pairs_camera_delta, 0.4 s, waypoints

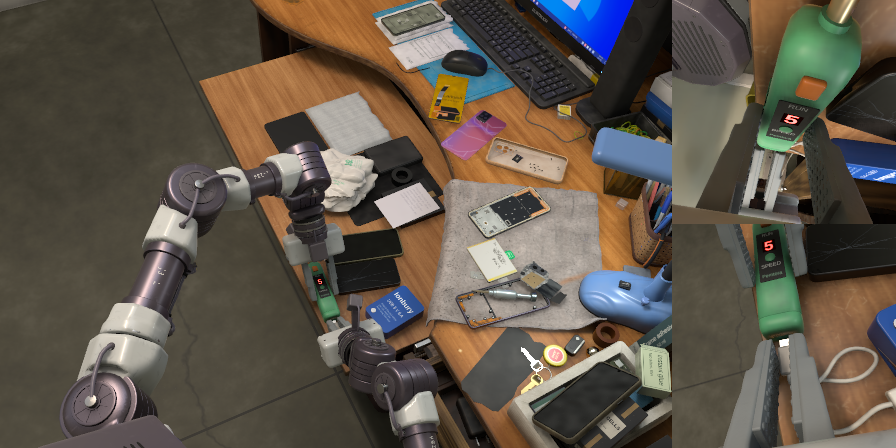R -3 193 1310, -27 -18 95, 93 -28 22, 11. L -23 145 1344, 19 93 32, 95 -26 20, 34. Camera 1833, 0 -61 -80

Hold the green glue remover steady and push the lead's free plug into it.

R: position x=-1 y=-3 z=+3 rotation rx=-0.1 ry=-0.1 rz=-0.2 grip=-11 | L: position x=+0 y=+1 z=+1 rotation rx=+0.2 ry=-0.1 rz=+0.1 grip=-19
